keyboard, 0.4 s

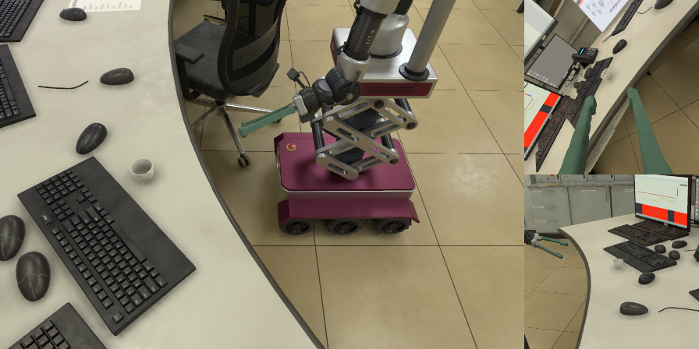R -18 620 643, -90 39 -20, 5 55 83, 62. Camera 845, 3 78 62, 100 -4 0

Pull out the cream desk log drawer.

> d21 f62 s66 k14 q1 l6 x10
